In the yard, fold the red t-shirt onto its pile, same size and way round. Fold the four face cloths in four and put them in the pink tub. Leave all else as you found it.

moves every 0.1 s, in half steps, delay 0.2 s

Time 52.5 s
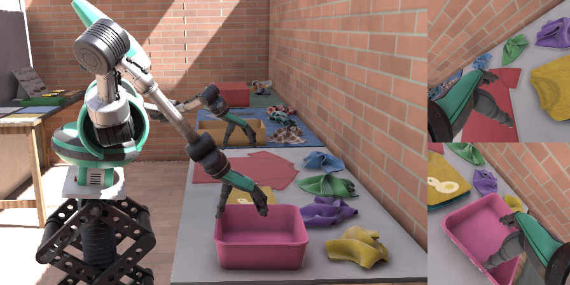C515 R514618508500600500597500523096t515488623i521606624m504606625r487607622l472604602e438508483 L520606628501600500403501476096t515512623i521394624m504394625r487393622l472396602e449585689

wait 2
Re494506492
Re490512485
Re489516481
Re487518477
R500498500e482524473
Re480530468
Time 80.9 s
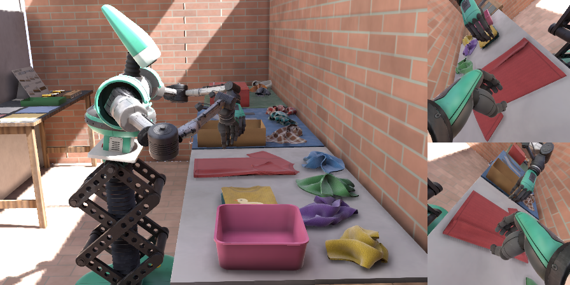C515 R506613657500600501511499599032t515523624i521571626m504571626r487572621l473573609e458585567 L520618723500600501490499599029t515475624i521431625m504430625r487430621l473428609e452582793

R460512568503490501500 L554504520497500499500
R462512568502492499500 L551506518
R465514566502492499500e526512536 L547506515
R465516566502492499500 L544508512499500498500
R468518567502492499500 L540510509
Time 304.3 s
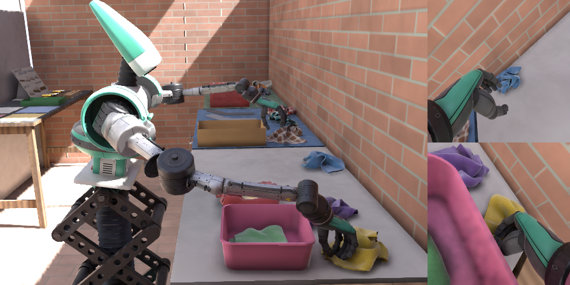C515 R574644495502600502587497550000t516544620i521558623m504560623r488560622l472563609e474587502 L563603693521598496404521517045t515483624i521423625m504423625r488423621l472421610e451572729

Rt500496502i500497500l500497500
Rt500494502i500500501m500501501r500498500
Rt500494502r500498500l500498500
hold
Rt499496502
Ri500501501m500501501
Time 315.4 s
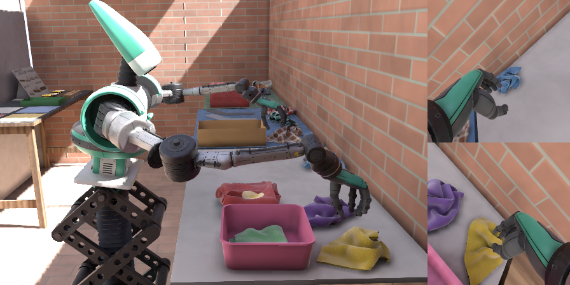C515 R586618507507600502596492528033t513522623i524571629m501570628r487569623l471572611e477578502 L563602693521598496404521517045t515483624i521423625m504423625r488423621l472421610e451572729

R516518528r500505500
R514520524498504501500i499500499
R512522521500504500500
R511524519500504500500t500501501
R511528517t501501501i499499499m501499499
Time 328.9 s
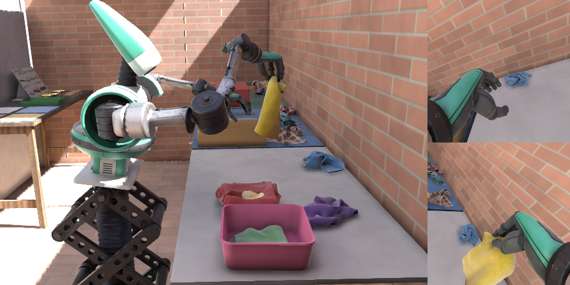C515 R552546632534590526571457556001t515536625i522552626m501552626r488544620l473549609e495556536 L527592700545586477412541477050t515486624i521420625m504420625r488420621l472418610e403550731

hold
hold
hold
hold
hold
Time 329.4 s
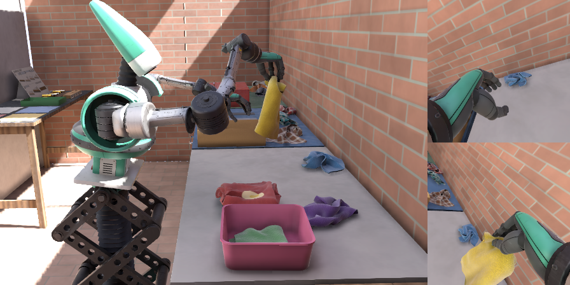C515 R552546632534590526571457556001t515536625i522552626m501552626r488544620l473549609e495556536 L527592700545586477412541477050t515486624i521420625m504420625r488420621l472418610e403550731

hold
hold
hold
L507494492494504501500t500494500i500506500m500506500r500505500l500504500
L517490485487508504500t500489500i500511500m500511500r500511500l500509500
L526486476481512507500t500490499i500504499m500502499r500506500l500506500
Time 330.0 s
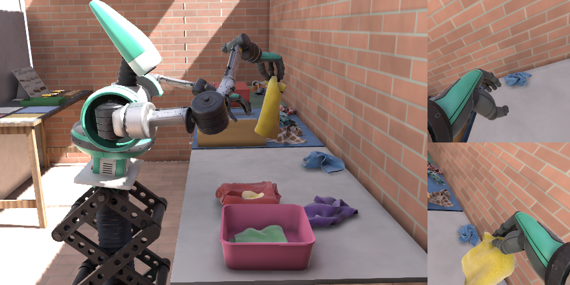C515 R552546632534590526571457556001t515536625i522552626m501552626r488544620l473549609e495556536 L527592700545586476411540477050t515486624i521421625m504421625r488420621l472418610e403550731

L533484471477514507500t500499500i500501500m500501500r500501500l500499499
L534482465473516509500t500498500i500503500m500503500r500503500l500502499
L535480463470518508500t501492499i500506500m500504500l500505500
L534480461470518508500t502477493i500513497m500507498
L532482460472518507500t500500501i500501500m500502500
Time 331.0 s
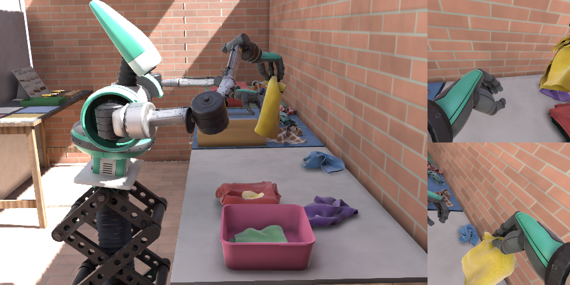C515 R552546632534590526571457556001t515536625i522552626m501552626r488544620l473549609e495556536 L542584680521569430402519490022t515470623i521434625m504433625r488431621l472430609e426561735

L521492452470516508500
L521494452470518508500
L520494450472518507500
L518496449473518509500
L515498448473516509500
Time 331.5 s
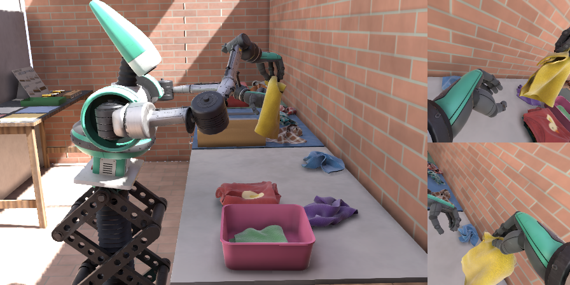C515 R552546632534590526571457556001t515536625i522552626m501552626r488544620l473549609e495556536 L547581667504549413401512502028t515475624i521432626m504432625r488431621l472430609e439568733

L514498451473514509500e542526482
L510498457477514507500
L508498465483512506500
L506500475488508503500
L502500486
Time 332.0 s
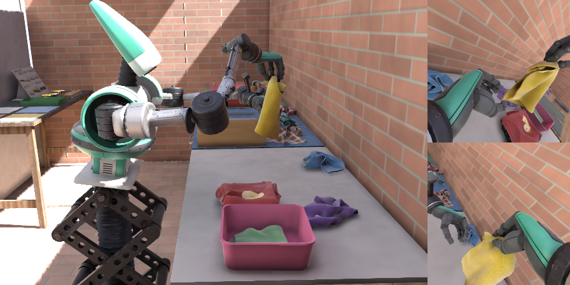C515 R552546632534590526571457556001t515536625i522552626m501552626r488544620l473549609e495556536 L550580655488529405401506515028t515475624i521432626m504432625r488431621l472430609e450576728

L500500496498500501500
hold
hold
L498502492
L496504482e500516496
L496508473
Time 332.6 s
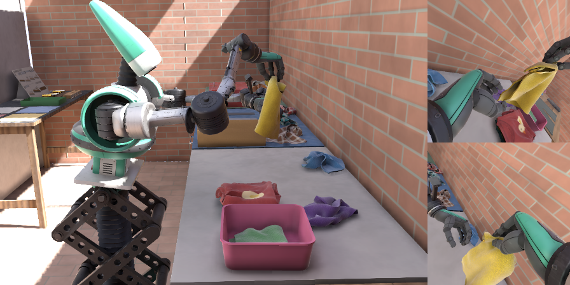C515 R552546632534590526571457556001t515536625i522552626m501552626r488544620l473549609e495556536 L551580652485525404402505517028t515475624i521432626m504432625r488431621l472430609e453578727

L495508467
L495508462
L495510462
L495512462
L495510462
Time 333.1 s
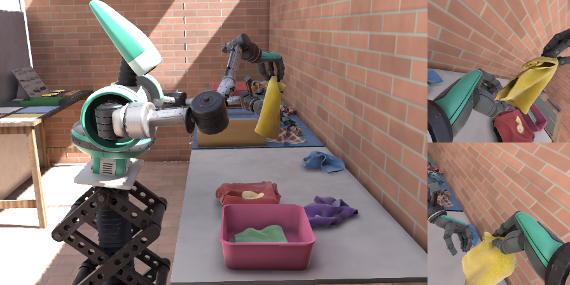C515 R552546632534590526571457556001t515536625i522552626m501552626r488544620l473549609e495556536 L550582645485525404402506516028t515475624i521432626m504432625r488431621l472430609e454581725

L494508465
L494506470
L495506476
L496504482
L498502492
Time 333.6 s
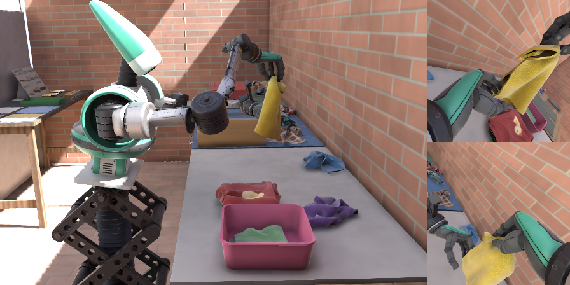C515 R552546632534590526571457556001t515536625i522552626m501552626r488544620l473549609e495556536 L549585636485525404402505516028t515475624i521432626m504432625r488431621l472430609e456583724

hold
hold
Lt500497501i500504500m500503501r500503500l500504500
Lt500496501i500506500m500504501r500505500l500506500
Lt500495500i500506500m500505500l501506500
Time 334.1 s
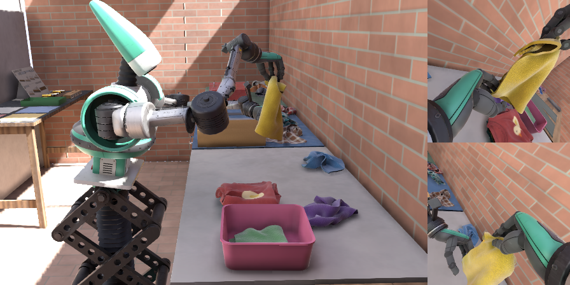C515 R552546632534590526571457556001t515536625i522552626m501552626r488544620l473549609e495556536 L548585634485525404402506516028t515475624i521432626m504432625r488431621l472430609e457583723

Lt500494500i500506500m500506500r500505500l501506500
Lt500494500i500506500m500506500r500505500l500506500
Li500506500m500506500r500505500l500506500
Lt500495500i500507500m500506500r500505500l500506500
Lt500494500i500507500m500506500r500505500l500506500
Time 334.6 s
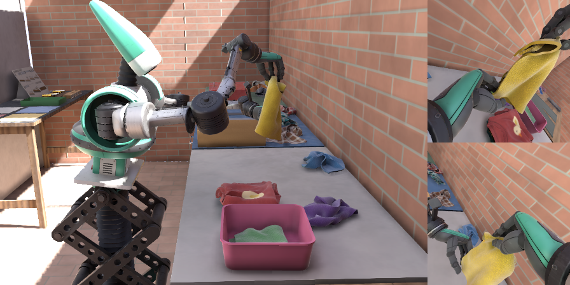C515 R552546632534590526571457556001t515536625i522552626m501552626r488544620l473549609e495556536 L548585634485525404402505516011t515467625i521441626m504440626r488439622l472440610e457583723

Li500507499m500506499r500505500l500506500
Lt500494499i500508498m500506499r500505500l500506500
Lt500492499m500506499r500505500l500505500
Lt500495499m500505500r500505500
Lt500487496i499508497m500503498r500505500
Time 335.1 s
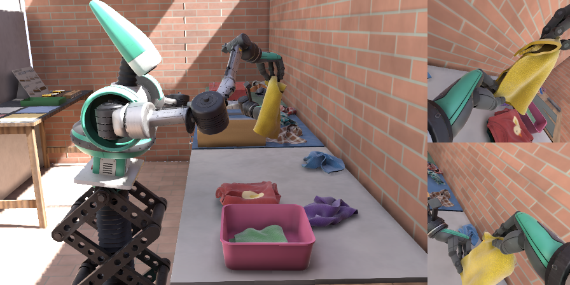C515 R552546632534590526571457556001t515536625i522552626m501552626r488544620l473549609e495556536 L548585634485525404402505516000t515463625i522448626m504449626r488447622l472449610e457583723

Lt502472489i497516494m501507496r500504500
Lt504460479i496523489m501510493
Lt505459478i498525488m501511494
hold
hold
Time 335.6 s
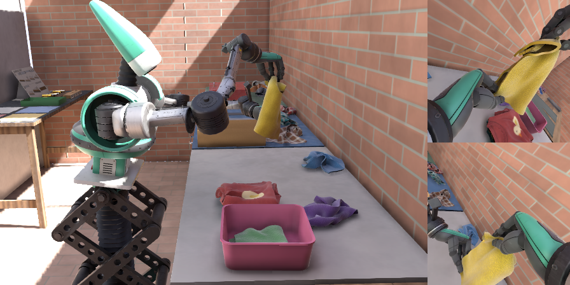C515 R552546632534590526571457556001t515536625i522552626m501552626r488544620l473549609e495556536 L548585634485525404402506516000t515461625i520448626m504449626r488453622l472451610e457583723

hold
hold
hold
R497506495498500501500 L503486514507498497500
R495514489498502501500 L505470529514496493500
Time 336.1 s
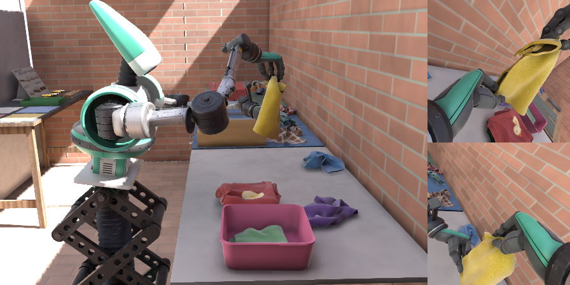C515 R552546632534590526571457556001t515536625i522552626m501552626r488544620l473549609e495556536 L548585634485525404402505516000t516461625i522449626m506449626r488453622l472451610e457583723

R495522485497502504500 L507456541523494489500
R494526483497502504500e497506484 L507452546530494488500
R494526483497504504500e496504482 L506446548532492489500
R493526486497504504500 L505444547534490488500
R494526492496504506500 L503444538536490487500
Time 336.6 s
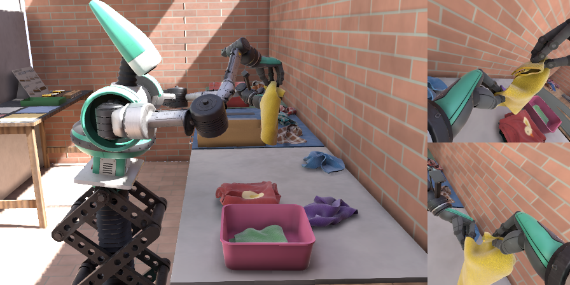C515 R551551629532592524573460555001t515536625i522552626m501552626r488544620l473549609e495558533 L550577643492542410401511513000t516461625i522449626m506449626r488453622l472451610e455576726

R496526495 L503444530537490489500
R496526500498502505500 L503448525535490490500
R496524500501502506500 L502448523535490490500
R496522502502502508500 L500448522536490491500
R496522500503502507500 L500450518536490491500
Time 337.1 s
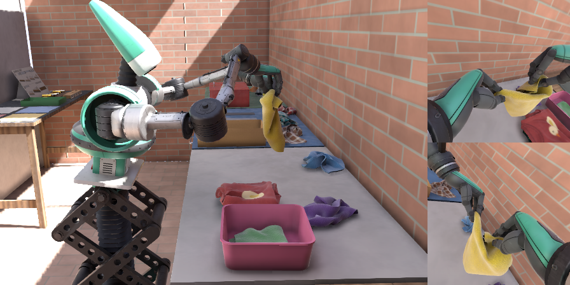C515 R549558627529593521577464554001t515536625i522552626m501552626r488544620l473549609e494560531 L551564653506568427402517509000t516460625i522449626m506449626r488453622l472451610e454567728

R496522502503500507500 L500452513536490491500e519464489
R496520502506500508500 L499452512536488491500
R498516501506500508500 L499454507532488493500m499512493
R498516501506500508500 L498464505529490495500
R500512500503500507500 L500470504522494496500
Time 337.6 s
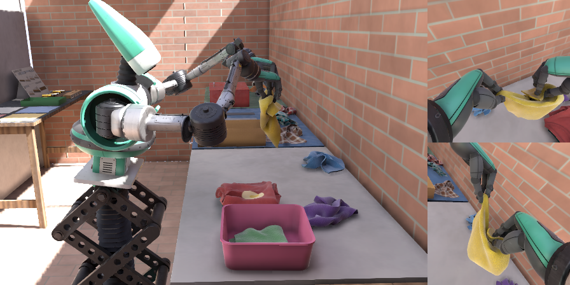C515 R548564628523594525579467551001t515536625i522552626m501552626r488544620l473549609e494563530 L552553658518587454403522505000t516460625i522448626m506449626r488453622l472451610e458559726

R500512500 L499476503516496497500
R499510498499500503500 L499484503510496497500
L500490504504498498500
R500506496
hold
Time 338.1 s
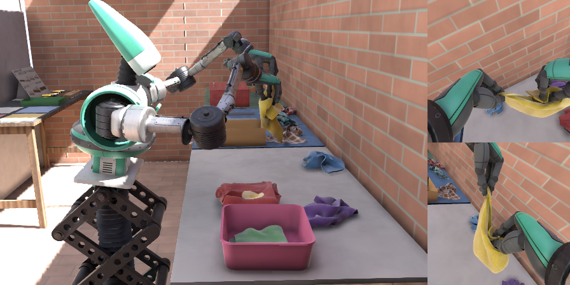C515 R548565629519594529580468550001t516536625i522552626m501552626r488544620l473549609e494565530 L552548658522593469403524504000t516460625i522447626m503452624r488453622l472451610e462554723

hold
R501500502t504539480i496475488l500501500
R503494505t502525489i498488494m503496496r499509502l497507502
R501488506t500499498i499509500m502512500r498524503l497518502
R500486504500500500500t499481500i499519499m502521499r499527503l500525500 Lt504461478
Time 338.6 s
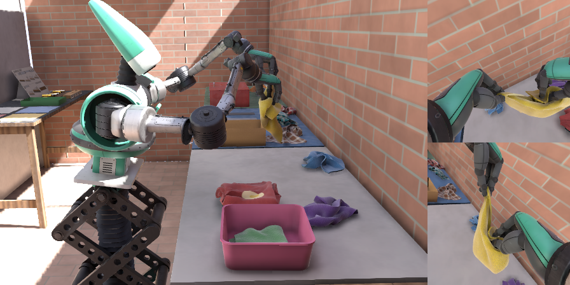C515 R548565629519594529581469550001t516536625i522552626m501552626r488544620l473549609e494565530 L552548658522593469403524504000t516460625i522447626m503452624r488453622l472451610e463554723

R500482500504498503500t499477500i499520499m502522499r500524500
R498480496509498505500t499480500i499520498r501512499l501510499 Lm502508496
R498486496506498504500t500493500i500509500m501506500r501506499l501507499
R499494498t500499500i500502500
Rt500502500 L499500498
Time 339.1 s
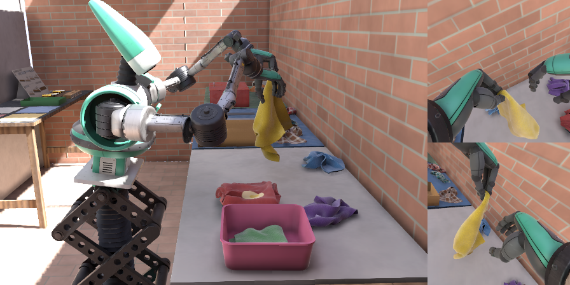C515 R548561630516593532581469550047t515515624i521578625m504577625r487576622l472575610e494564532 L552547659522592469403524504000t516459625i522448626m503452624r488453622l472451610e462554723

hold
Ri500499500
hold
R498498496503500501500 L500498500502498499500
R497494486507500505500 L499494503511496499500
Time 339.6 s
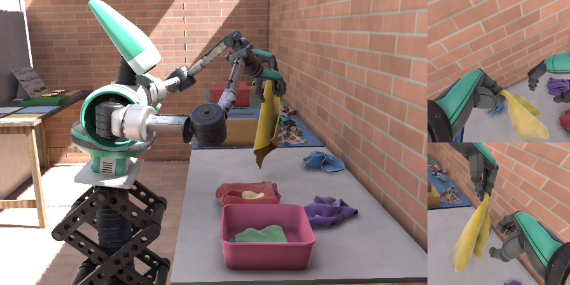C515 R548560630516593532581469550046t515517624i521577625m504577626r488577622l472580609e494564532 L552547659522592468403524504000t516459625i522448626m503452624r488453622l472451610e462554723

R496492473510500511500 L498490505519494498500
R495492462513498514500 L497488508525490497500
R493494459517498516500 L498488510528488498500
R492496457520500519500 L499490507529488499500
R492500457523502520500 L501494506529490499500
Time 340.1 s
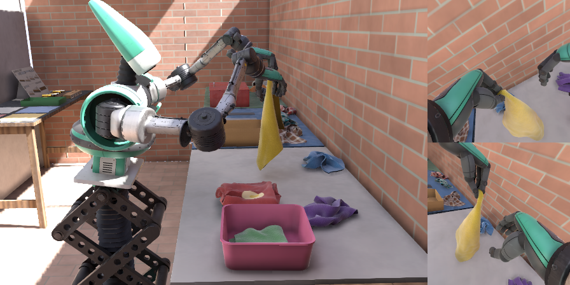C515 R547559624509591540583471548045t515517624i521577625m504577626r488578622l472580609e493566528 L552546661525595483403526502000t516459625i522448626m503452624r488453622l472451610e464552721

R492508457523504520500e481528456 L500498504529492499500
R491518460526504521500 L499498503527494500500e509480487
R490528461526504521500 L499500503524494499500
R491534462528506520500 L499494503524494499500
R489546463528508520500 L497500504522494500500
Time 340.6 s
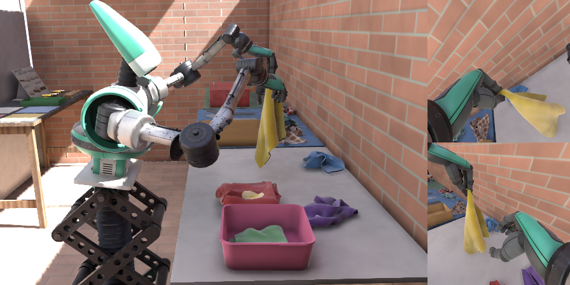C515 R544561614494581558589477540045t515517624i521577625m504577626r488578622l472580609e488574517 L552545663526596508403526500000t516459625i522447626m503452625r488453622l472451610e468548717

R490554465528508520500 L499500503520494499500
R490554469524508517500 L500500500518496500500
R492550475522508514500 L500500500515496499500
R494540483519506511500 L500500500511496499500
R495528489512504507500 L499500498
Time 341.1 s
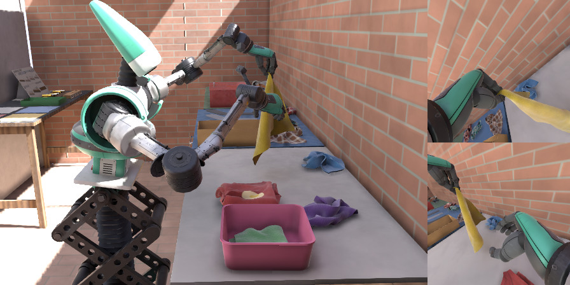C515 R541573606488564576594484529045t515517624i521577625m504577626r488578622l472580609e477587506 L552545665525593527403526501000t516459625i522447626m503452625r488453622l472451610e471544714

R497514495 L498500501503500501500
L498500501
hold
hold
L500498500
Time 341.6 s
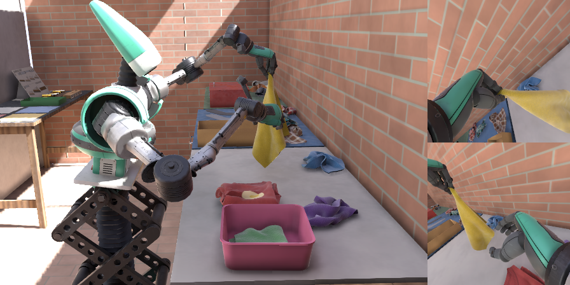C515 R541578604487557581596486525045t515517624i521577625m504577626r488578622l472580609e471592503 L552545665525592531403526501000t516459625i522447626m503452625r488453622l472451610e471544713

hold
hold
hold
hold
hold
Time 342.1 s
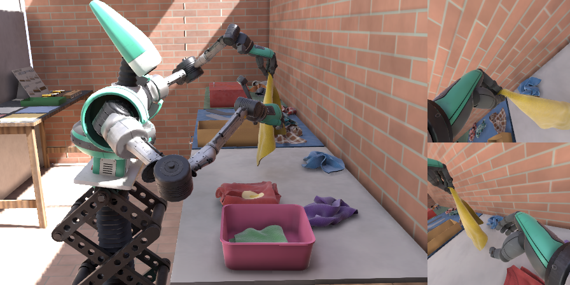C515 R541578604487557581596486525045t515517624i521577625m504577626r488578622l472580609e471592503 L552545665525592531403526501000t516459625i522447626m503452625r488453622l472451610e472543713

hold
hold
hold
hold
hold
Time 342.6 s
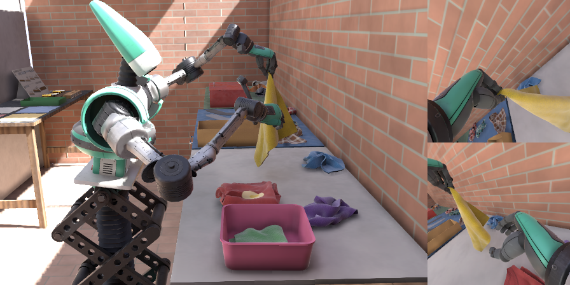C515 R541578604487557581596486525045t515517624i521577625m504577626r488578622l472580609e471592503 L552545665525592531403526501000t516459625i522447626m503452625r488453622l472451610e472543713

hold
hold
hold
hold
hold
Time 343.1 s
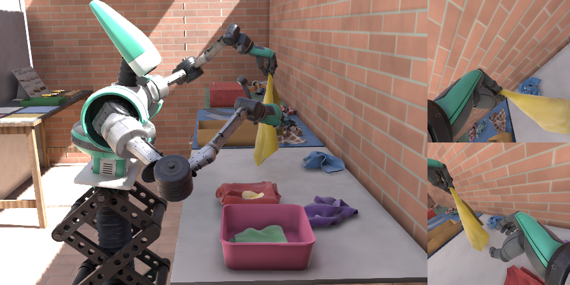C515 R541578604487557581596486525045t515517624i521577625m504577626r488578622l472580609e471592503 L552545665525592531403526501000t516459625i522447626m503452625r488453622l472451610e472543713

hold
hold
hold
hold
hold
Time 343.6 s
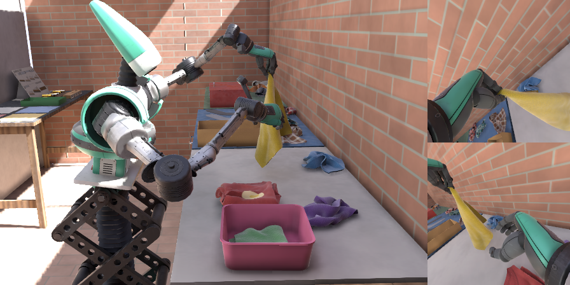C515 R541578604487557581596486525045t515517624i521577625m504577626r488578622l472580609e471592503 L552545665525592531403526501000t516459625i522447626m503452625r488453622l472451610e472543713

hold
hold
hold
hold
hold
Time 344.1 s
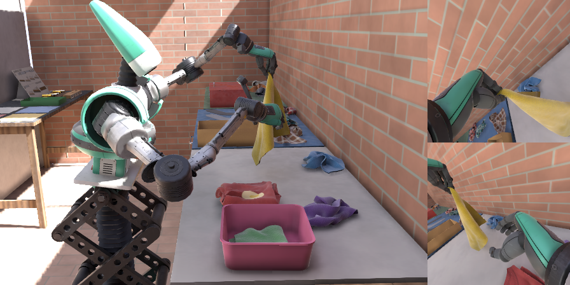C515 R541578604487557581596486525045t515517624i521577625m504577626r488578622l472580609e471592503 L552545665525592531403526501000t516459625i522447626m503452625r488453622l472451610e472543713

hold
hold
hold
hold
hold
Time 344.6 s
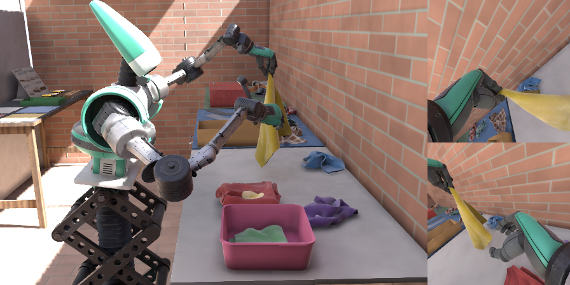C515 R541578604487557581596486525045t515517624i521577625m504577626r488578622l472580609e471592503 L552545665525592531403526501000t516459625i522447626m503452625r488453622l472451610e472543713

hold
hold
hold
hold
hold
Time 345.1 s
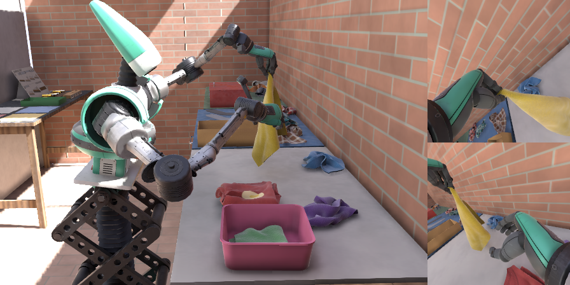C515 R541578604487557581596486525045t515517624i521577625m504577626r488578622l472580609e471592503 L552545665525592531403526501000t516459625i522447626m503452625r488453622l472451610e472543713

hold
hold
hold
hold
hold
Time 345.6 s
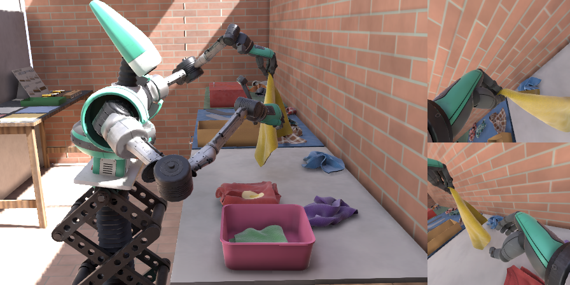C515 R541578604487557581596486525045t515517624i521577625m504577626r488578622l472580609e471592503 L552545665525592531403526501000t516459625i522447626m503452625r488453622l472451610e472543713

hold
hold
hold
hold
hold
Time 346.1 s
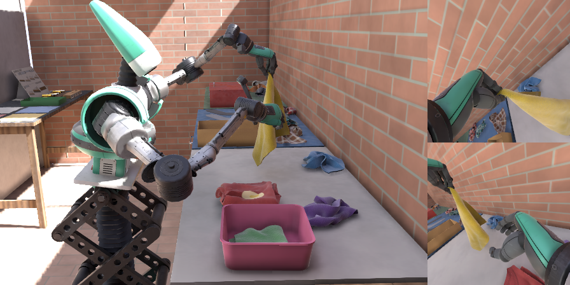C515 R541578604487557581596486525045t515517624i521577625m504577626r488578622l472580609e471592503 L552545665525592531403526501000t516459625i522447626m503452625r488453622l472451610e472543713

hold
hold
hold
hold
hold
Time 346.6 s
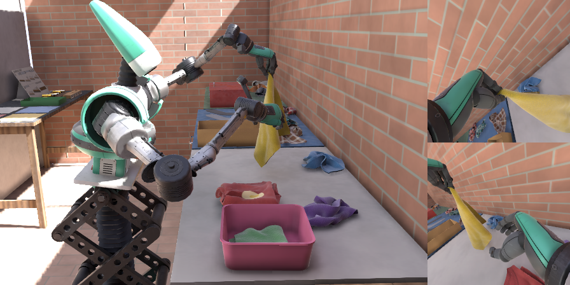C515 R541578604487557581596486525045t515517624i521577625m504577626r488578622l472580609e471592503 L552545665525592531403526501000t516459625i522447626m503452625r488453622l472451610e472543713

hold
hold
hold
hold
hold
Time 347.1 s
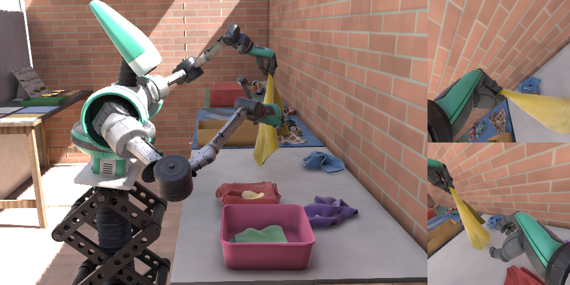C515 R541578604487557581596486525045t515517624i521577625m504577626r488578622l472580609e471592503 L552545665525592531403526501000t516459625i522447626m503452625r488453622l472451610e472543713

hold
hold
hold
hold
hold
